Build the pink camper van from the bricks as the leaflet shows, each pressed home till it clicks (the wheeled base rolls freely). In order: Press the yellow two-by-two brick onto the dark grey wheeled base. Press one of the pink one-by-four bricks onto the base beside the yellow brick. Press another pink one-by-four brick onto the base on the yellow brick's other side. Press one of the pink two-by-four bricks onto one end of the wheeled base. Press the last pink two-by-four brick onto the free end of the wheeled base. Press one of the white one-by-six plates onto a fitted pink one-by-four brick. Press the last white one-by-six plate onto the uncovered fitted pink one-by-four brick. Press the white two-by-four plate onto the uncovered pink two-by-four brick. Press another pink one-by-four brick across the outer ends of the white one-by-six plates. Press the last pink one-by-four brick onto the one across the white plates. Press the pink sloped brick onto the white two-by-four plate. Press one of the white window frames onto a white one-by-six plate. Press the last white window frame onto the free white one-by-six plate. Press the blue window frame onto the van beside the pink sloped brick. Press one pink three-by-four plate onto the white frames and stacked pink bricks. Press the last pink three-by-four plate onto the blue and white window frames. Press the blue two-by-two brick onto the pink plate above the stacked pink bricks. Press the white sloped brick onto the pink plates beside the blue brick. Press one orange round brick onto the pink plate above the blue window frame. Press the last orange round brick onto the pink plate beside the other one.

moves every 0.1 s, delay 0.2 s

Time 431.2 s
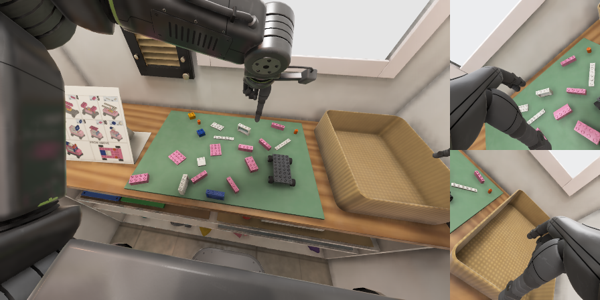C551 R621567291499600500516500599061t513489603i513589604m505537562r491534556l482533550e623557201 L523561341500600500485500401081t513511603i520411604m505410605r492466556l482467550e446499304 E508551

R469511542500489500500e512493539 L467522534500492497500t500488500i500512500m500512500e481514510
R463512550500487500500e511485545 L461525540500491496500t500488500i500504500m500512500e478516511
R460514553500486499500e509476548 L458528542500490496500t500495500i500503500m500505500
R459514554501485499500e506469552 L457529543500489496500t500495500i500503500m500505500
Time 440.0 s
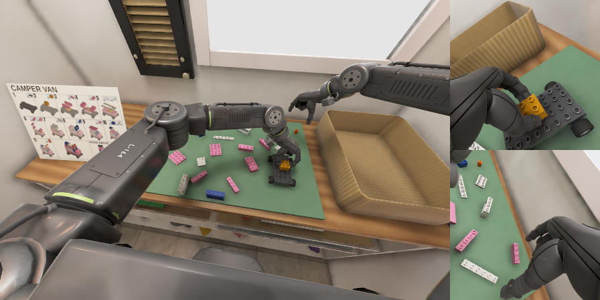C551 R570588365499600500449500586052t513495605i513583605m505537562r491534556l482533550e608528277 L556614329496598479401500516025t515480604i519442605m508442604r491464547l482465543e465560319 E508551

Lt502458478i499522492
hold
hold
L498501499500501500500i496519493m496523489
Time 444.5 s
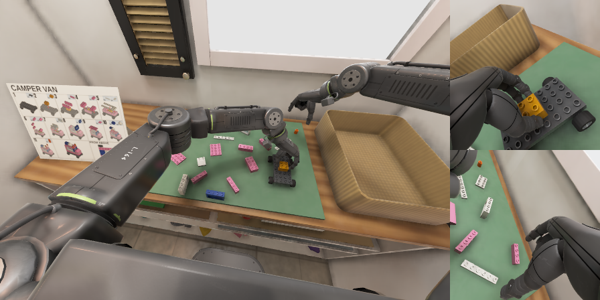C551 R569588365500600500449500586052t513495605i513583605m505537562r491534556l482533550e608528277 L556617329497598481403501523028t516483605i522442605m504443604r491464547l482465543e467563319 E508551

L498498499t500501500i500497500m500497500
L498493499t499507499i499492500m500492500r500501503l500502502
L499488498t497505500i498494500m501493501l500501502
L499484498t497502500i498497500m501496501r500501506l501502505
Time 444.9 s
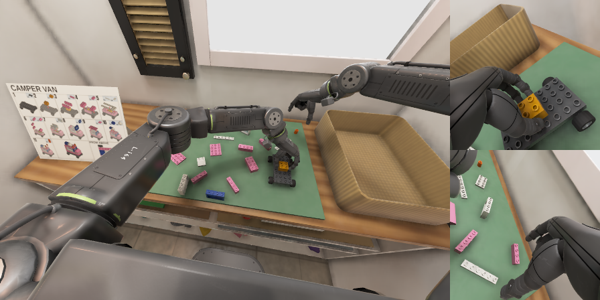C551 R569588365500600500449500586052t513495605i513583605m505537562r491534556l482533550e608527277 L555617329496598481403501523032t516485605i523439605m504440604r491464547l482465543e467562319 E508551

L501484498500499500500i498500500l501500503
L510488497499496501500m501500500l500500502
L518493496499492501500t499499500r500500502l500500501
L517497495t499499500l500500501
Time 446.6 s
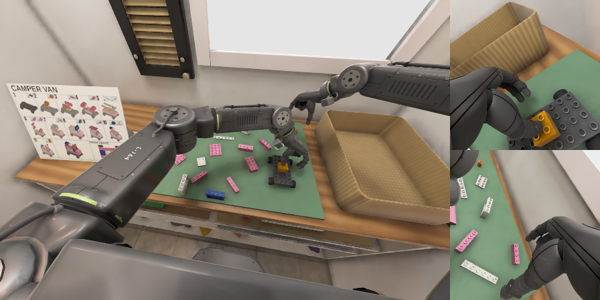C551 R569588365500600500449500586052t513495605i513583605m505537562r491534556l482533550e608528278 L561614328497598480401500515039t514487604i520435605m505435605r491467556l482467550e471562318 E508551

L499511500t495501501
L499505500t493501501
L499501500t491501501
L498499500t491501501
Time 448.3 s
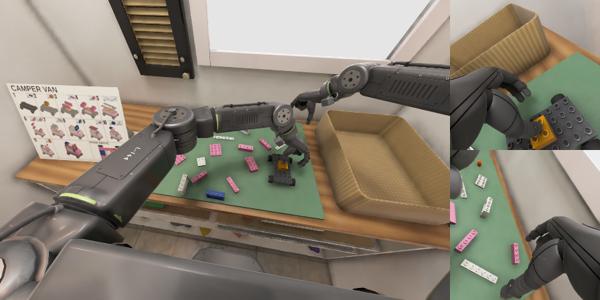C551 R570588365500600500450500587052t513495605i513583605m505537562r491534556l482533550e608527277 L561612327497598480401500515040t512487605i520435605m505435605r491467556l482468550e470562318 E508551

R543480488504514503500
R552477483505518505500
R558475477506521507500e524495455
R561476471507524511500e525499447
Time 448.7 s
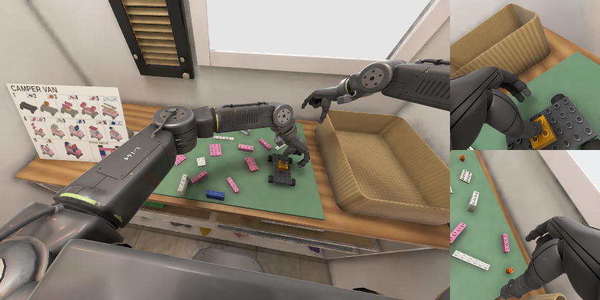C551 R581583362497600504461495592052t513495605i513583605m505537562r491534556l482533550e612525271 L561612327497598479401500515040t512487605i520435605m505435605r491467556l482468550e470562318 E508551

R560479465508526515500e526507441
R555484460509526520500e526519435
R545492458509526526500e523530436
R530503458509525533500e519545439
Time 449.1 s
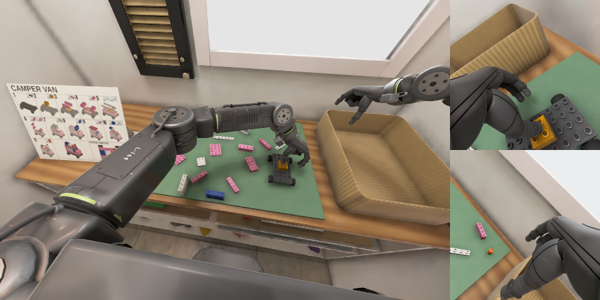C551 R602575353486598515490483598052t513495605i513583605m505537562r491534556l482533550e621525253 L561612328497598479401500515040t512487605i520435605m505435605r491467556l482468550e470562318 E508551

R511516460506523540500e514561444
R493529465502519544500e507572454
R490535476499512535500e501570472 Le502502499
R495536488498505519500e497557489
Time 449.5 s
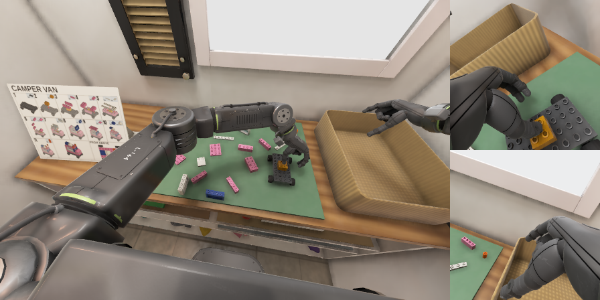C551 R611576340456584533527478594052t513495605i513583605m505537562r491534556l482532550e628539231 L561612328497598480401500515040t512487605i520435605m505435605r491467556l482468550e470562318 E508551

R497534500498498506500e495547505
R492532508498493499500e494540516
R483530514498489495500e493537526
R473526520498485493500e492532535
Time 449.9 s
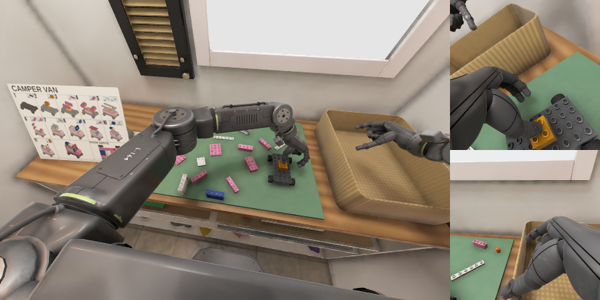C551 R609589336440572534537487592052t513495605i513583605m505537562r491534556l482532550e628560224 L561612328497598480401500515040t512487605i520435605m505435605r491467556l482468550e470562318 E508551

R463521525498482492500e491525542
R456515528499480490500e490517548
R451508530500479488500e489510551
R450502529500478486500e488502553
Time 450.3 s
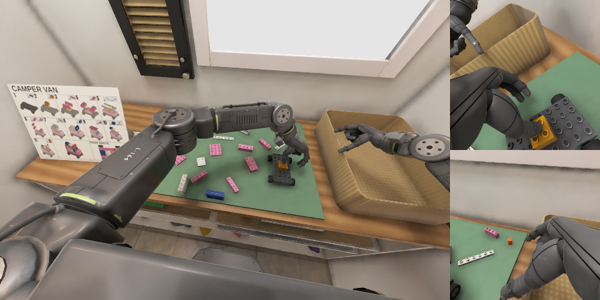C551 R600598343440577522519488597052t513495605i513583605m505537562r491534556l482532550e625572234 L561612328496598480401500515040t512487605i520435605m505435605r491467556l482468550e470562318 E508551

R451497528501477483500e487494553
R454492526502477481500e486487552
R458488523502478480500e486480548
R464485520502480479500e486475544
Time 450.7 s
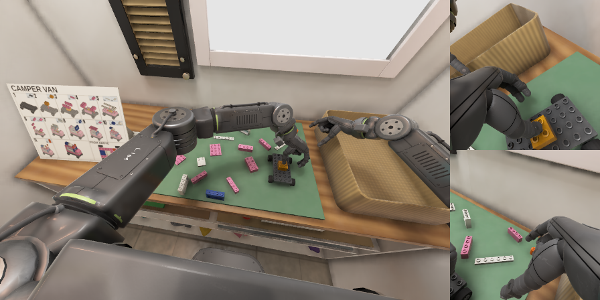C551 R584600353450586507490487599052t513495605i513583605m505537562r491534556l482532550e622573251 L561612328496598480401500515040t512487605i520435605m505435605r491467556l482468550e470562318 E508551

R471483518502483479500e486473539
R477483515503485480500e486474534
R483482513503487481500e487472529
R488483511502488482500e487474525
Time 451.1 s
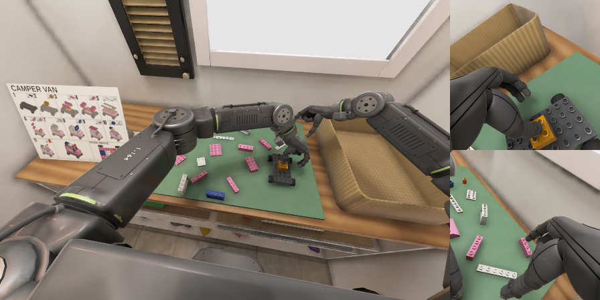C551 R573596360472596499465490593052t513495605i513583605m505537562r491534556l482533550e617565267 L561612328496598480401500515040t512487605i520435605m505435605r491467556l482468550e470562318 E508551

R491484509502491484500e489476520
R494486506502493487500e491480515
R496489504501495490500e493486510
R498492502501497493500e495490507
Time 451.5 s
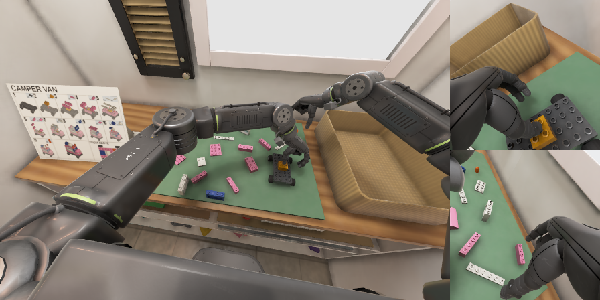C551 R570590364492600499451497587052t513495605i513583605m505537562r491534556l482532550e613556275 L561612328496598480401500515040t512487605i520435605m505435605r491467556l482468550e470562318 E508551

hold
R499498500
hold
hold
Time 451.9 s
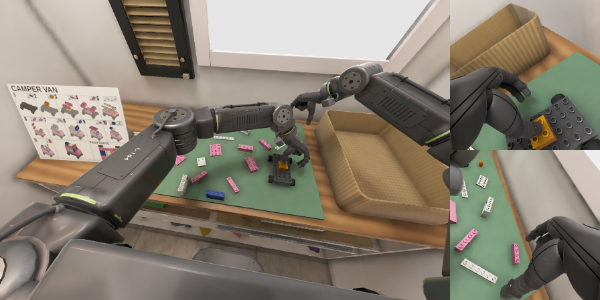C551 R570589365500600500448500585052t513495605i513583605m505537562r491534556l482532550e612553277 L561612328497598480401500515040t512487605i520435605m505435605r491467556l482468550e470562318 E508551

R488504497500495500500 L489495498501499500500t500501500i500498501m500498501
R477510495500489500500 L479491498502498500500t500507500i500493501m500493501e477490508
R462518493500482500500 L464488498503497499500t500512500i500488500m500487500
R452523491500477500500 L452489498504497499500t500516500i500485500m500484500
R444527489500473500500e480515519 L443491498505496499500
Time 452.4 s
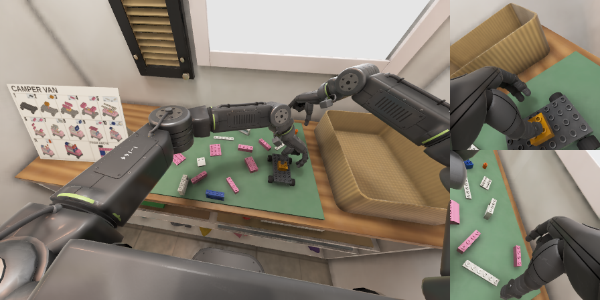C551 R567590364500600500444500583052t513495605i513583605m505537562r491534556l482532550e611553278 L558611327497598481401499514044t512489605i520432606m505432606r491467556l482468550e466561319 E508551

R441530488500471500500e476516521 L437493497506495500500
R439532488500470500500e471518523 L434494497506495500500
R440534488500470500500e467521524 L434494497506495500500
R444533489500473500500e466521522 L434495497506495500500
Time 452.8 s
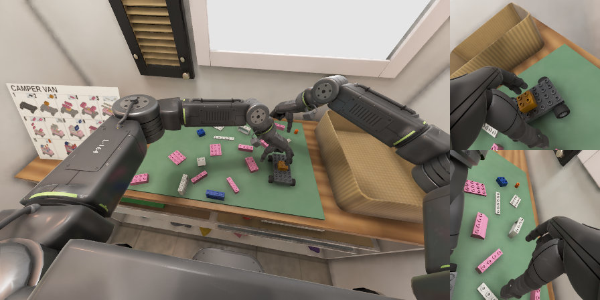C551 R550599361500600500422500563052t513495605i513583605m505537562r491534556l482533550e605558284 L541608327499599487400500509075t512504605i520417606m505417606r491467556l482468550e447556322 E508551

R451531490500476501500e467520519 L435496497506495500500
R462527492500481501500 L440497497505495500500
R473522494500486500500 L446498497504496501500
R484514496 L457499497504497501500
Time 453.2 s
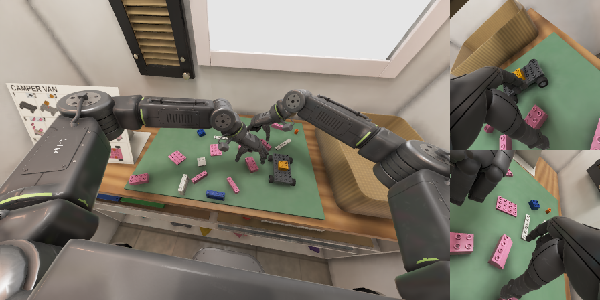C551 R531610358500600500406500534052t513495605i513583605m505537562r491534556l482532550e595565291 L519606327500600494400500503076t512505605i520417606m505417606r491467556l482468550e424552318 E508551

L467499498503498501500
L480499498
R500500499
L497499499
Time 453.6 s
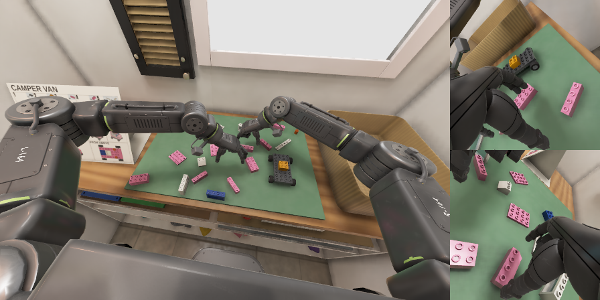C551 R524616357500600499402501522052t513495605i513583605m505537562r491534556l482532550e590568294 L504606327500600500400500498076t512505605i520417606m505417606r491467556l482468550e409552311 E508551

hold
hold
hold
hold
hold
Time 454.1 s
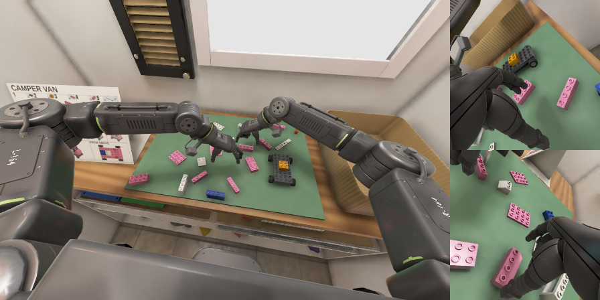C551 R523617357500600500402501522052t513495605i513583605m505537562r491534556l482532550e589568294 L501606327500600500400500498076t512505605i520417606m505417606r491467556l482468550e407551309 E508551

R502499499 L501500499
hold
hold
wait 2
R499508498501500501500 L490501497500499500500e492496495
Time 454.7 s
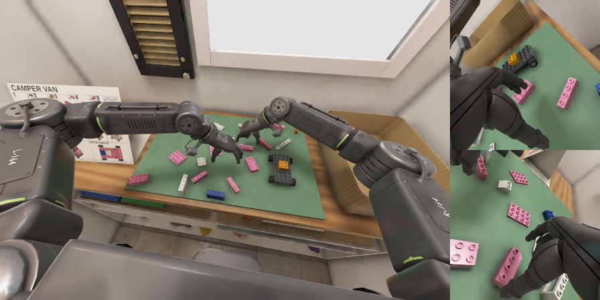C551 R524616357500600500402500522052t513495605i513583605m505537562r491534556l482532550e589568294 L501606327500600500400500498076t512505605i520417606m505417606r491467556l482468550e407552310 E508551

R499516498501501501500 L479502496500498500500e483498488
R499521498 L464504495501498500500e471500478
R499519499t500503500i500497500 L453506495501497500500
R500516499i500497501 L445507494500497500500
R500511499t500507501i500492501m500500498r500500498l500500499 L440507493500497500500
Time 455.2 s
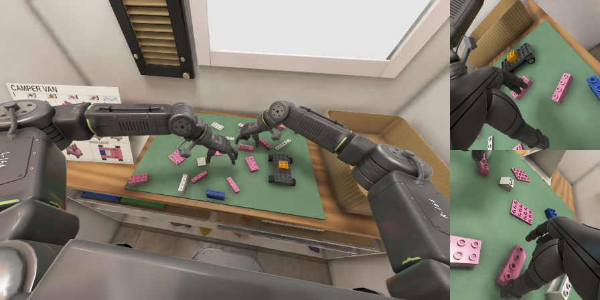C551 R523621357500600500403499523052t513495605i513583605m505537562r491534556l482533550e589570293 L495606326500600500400500496076t512505605i520417606m505417606r491467556l482468550e401551306 E508551

R500506499t500503500i500496500m500499500r501500500l501500500 L437508493500497500500
Rt500504500m500500501r500500501 L436508493500496501500
Ri500499499m500500501r500500501l500500501 L435508493499496501500
R501499498t500503500i500497500 L436508493499497501500
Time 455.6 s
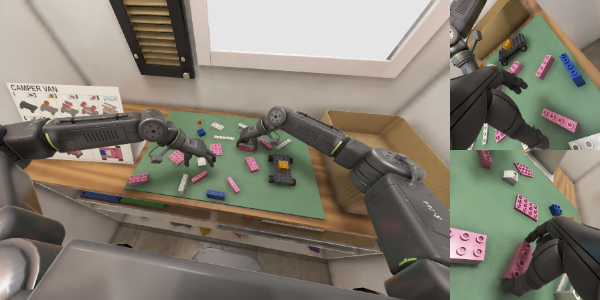C551 R523625357499600500403499523043t513501605i513576606m505537561r492534555l482533549e589573293 L475609324501600501400501493076t512505605i520417606m505417606r491467556l482468550e387552291 E508551

R503492496500504500500t500499500i499500500 L436508493500497501500
R506484494500509500500t500504500i500496500m500500499r500500499l500500499 L436508493500497501500
R511479489500517500500t500509500i500491500m500500497r500500497l501500498 L436508493500496501500
R516479483500525500500t500513500i500487500 L437508493
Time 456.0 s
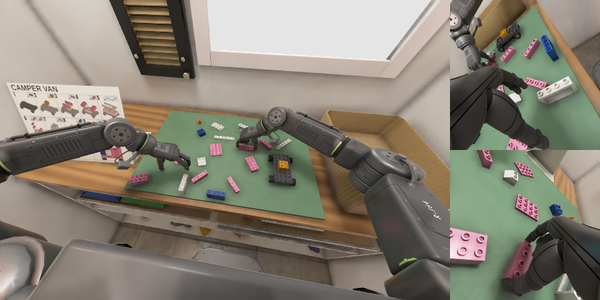C551 R524625357500600500403500524042t513502605i513576605m505537562r492534556l482532550e589573293 L453612322500600500401500488076t512505605i520417606m505417606r491467556l482468550e377552273 E508551

R519481478500533500500m500500497l501501498e537482478 L442507493500497500500
R521483476500537501500t501513500i501487500m500500497r500500498l501500498e535484476 L449506494500497500500
R522486475500540501500r500500498e532486475 L458505495e496500480
R523489474500541501500m500500497r500500498l500500498e527492476 L468504496500498501500
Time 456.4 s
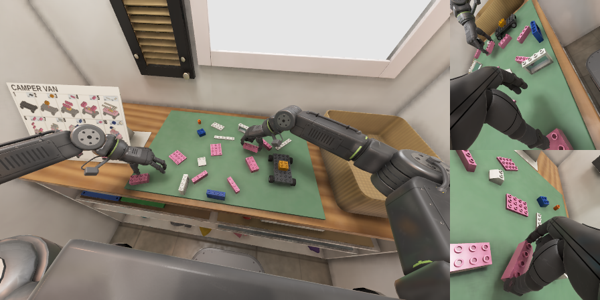C551 R528618352501600500412500548040t513503605i512574605m505537559r492534553l482533548e599568288 L432615321500600501401501485076t512505605i520417606m505417606r491467556l482468550e373551258 E508551

R523490474500541501500t500513500r500500498l500500498e521499478 L481502497
R523492475500541501500e516503481 L491501498
R523494475500541501500m500500498r500500498l500500498e512505484
R523496476500540501500e507504489
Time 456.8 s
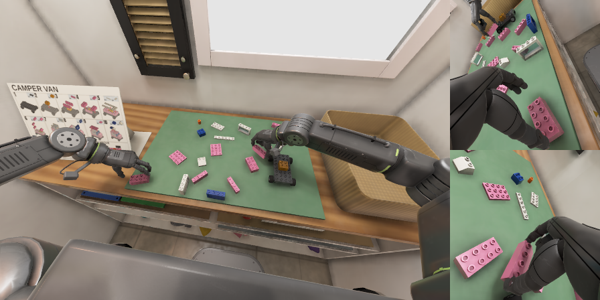C551 R536614344500600500444500583040t513503605i513574605m505537556r492534551l482533546e609565280 L419617320501600501402501482076t512505605i520417606m505417606r491467556l482468550e372551252 E508551

R521498478500537500500e506497494
R519501480500533500500m500501498r500501498l500501499e503491499
R515504484500526500500e500488503
R511506488499520500500e500489504
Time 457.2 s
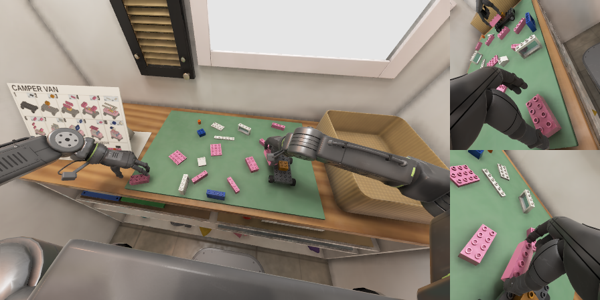C551 R543613336499600501487499599040t513503605i513574605m505537554r492534549l482533544e613566275 L418617320500600500402500482076t512505605i520417606m505417606r491467556l482468550e372551251 E508551

R507505492499512500500e499492504
hold
R502501498r499501499l500501500
hold
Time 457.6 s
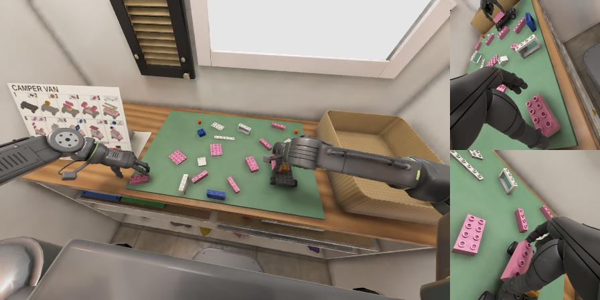C551 R547614331499600501513499599040t513503605i513574605m505538553r492535548l482534543e614562275 L419617320500600500402500482076t512505605i520417606m505417606r491467556l482468550e372551251 E508551

hold
hold
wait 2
R502501499
hold
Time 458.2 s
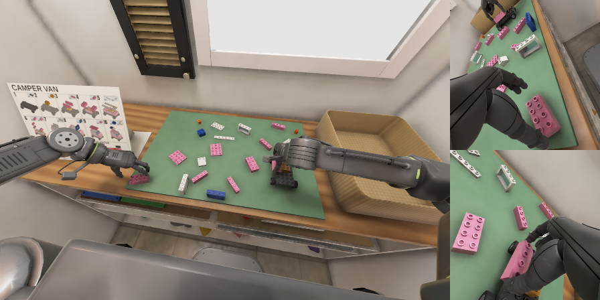C551 R547614331499600500515500599040t513503605i513574605m505538553r491535547l482535543e613562276 L419617320500600500402500482076t512505605i520417606m505417606r491467556l482468550e372551251 E508551

hold
hold
R498492503500499499500e497491506 Lt500503500i500496500m500496500
R494485508500497499500e494483511 Lt500506499i500494499m500494500
R485483519500493498500e488474520
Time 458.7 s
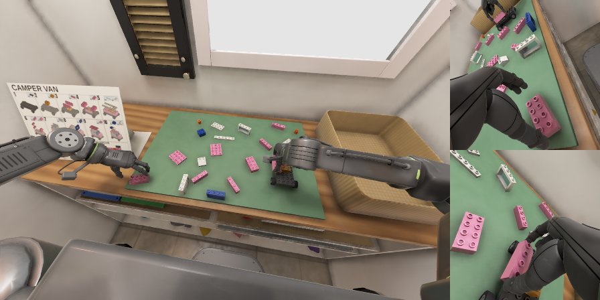C551 R548615331499600500515500599040t513503605i513574605m505538553r491535547l482535543e614562275 L419617320500600500402500482076t512505605i520417606m505417606r491467556l482468550e372551251 E508551

R478487528500490498500e479471527
R471495538500487497500e470474533
R467502543501486497500e466483533
R466510545501485497500e463499531
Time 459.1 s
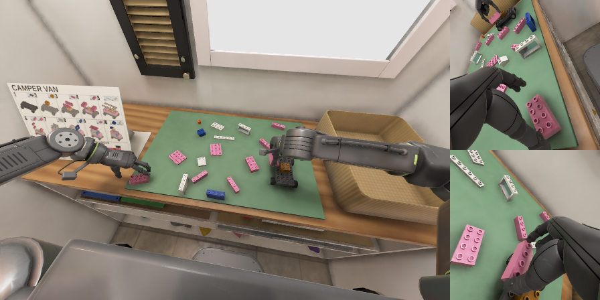C551 R543611337501600500508500600040t513503605i513575605m505538553r491535547l482535543e610555281 L418617320500600500402500482081t512510603i520412605m505411606r491467556l482468550e372551252 E508551

R467515543501485497500e465511526
R472520537501487498500e468517521
R477523530502489498500e471517517
R484524521502492499500e477517512
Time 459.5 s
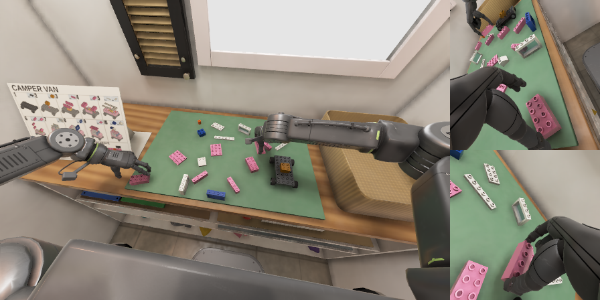C551 R532613352505600500491500600040t513503605i513575605m505538553r491535547l482535543e598552292 L419617319500600500402500482081t512511603i520412605m505411606r491467556l482468550e372551251 E508551

R490523513e483514508
R496519506501498500500
R499515501 L501499499
R500510499
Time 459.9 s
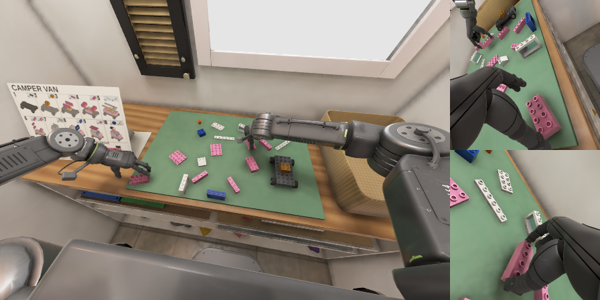C551 R526621361507600502481500598040t513503605i513575605m505538553r491535547l482535543e589557297 L419617319500600500402500482081t512511603i520412605m505411606r491467556l482468550e372551251 E508551

R501507499
hold
hold
hold
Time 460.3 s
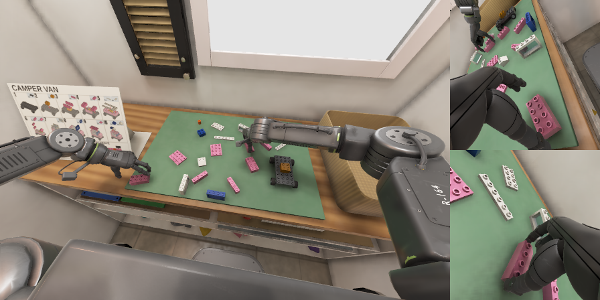C551 R525626361507600502480499598040t513503605i513575605m505538553r491535547l482535543e588560297 L419617319500600500402500482081t512511603i520412605m505411606r491467556l482468550e372551251 E508551

Rt501509500i500490500r500501500 Lt500494502i500503501m500502500
Rt500503500i500497500r500501500 Li500505501m500504500
R501499499t500499500i500501500r500499500 Li500504500m500504500
Rt500499500i500501500r500499500 Lm500504499
Rt500498500i500502500 Lt500496501i500496499m500501500r500500499l500500499
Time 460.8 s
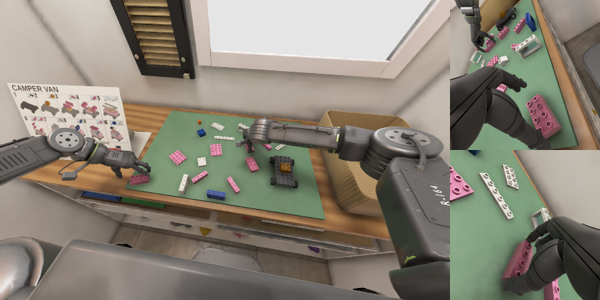C551 R525626361507600502480499598041t512503605i513575605m505538553r491536547l482535543e588560297 L419617319500600500402500482080t512507604i520415606m505413606r491467556l482468550e372551251 E508551

R501497499t500498500i500502500 Lt500499500m500501500r500499500l501500500
R505487499500497501500t500494500i500506500m500500502r500500501l500500501 Li500494498m500502500
R512477500500494501500t500496500m500499505l500499503 Lt500496501i500499500m500504500r500500499l500500499
R526471501499487502500t500497500i500504500m500498506r500499505l500499502 Lt500501499i500499499m500501500r501500500l500499500
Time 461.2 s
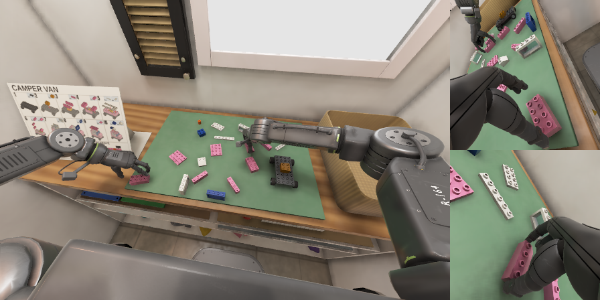C551 R525626361507600502480499598044t512501604i513577605m505538553r491535547l482535543e588560297 L419617319500600500402500482074t512503605i520417606m505416605r491466555l482467550e372551251 E508551

R537472502498480503500t500499500m500499506r500499504l501499504 Lt501500500i500498499m500501500r500501500
R544480502498476504500m500500505 Lt500496500i500501500m500502500r500500499l501500500
R545489503498477504500r500500502l500500503 Lt500502500i500501500m500499500r499500500
R537498503499481504500r500500502 Lt500502499i500502500
